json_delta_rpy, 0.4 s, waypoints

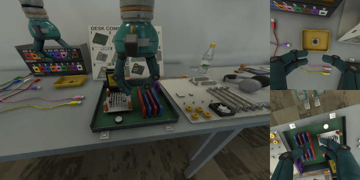R 405 -45 104, 2 1 -100, 20 98 1, 23, tips 0 -21 146, 12 20 147, -12 20 147. L 647 263 125, 9 1 -100, 6 -100 -1, 33, tips 0 26 130, 12 -24 131, -12 -25 131. Base. Head -8 33. Camera 196 -13 236, 83 -12 -54, -14 -99 0

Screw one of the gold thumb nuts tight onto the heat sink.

{"right": {"position": {"x": -8.0, "y": -152.9, "z": -0.7}, "rotation": {"roll": -0.4, "pitch": 0.2, "yaw": 7.6}, "grip": 0.18, "thumb": {"thumb_x": 0.0, "thumb_y": 0.4, "thumb_z": 0.0}, "index": {"index_x": 0.0, "index_y": -0.6, "index_z": 0.0}, "middle": {"middle_x": 0.0, "middle_y": 0.3, "middle_z": 0.0}}, "left": {"position": {"x": -0.1, "y": 0.3, "z": 0.2}, "rotation": {"roll": 0.1, "pitch": 0.1, "yaw": 0.1}, "thumb": {"thumb_x": 0.0, "thumb_y": 0.3, "thumb_z": 0.0}, "index": {"index_x": 0.0, "index_y": 0.4, "index_z": 0.1}, "middle": {"middle_x": 0.0, "middle_y": 0.4, "middle_z": -0.1}}, "base": {"forward": 0.0, "left": -0.1, "turn_left": 0.0}}
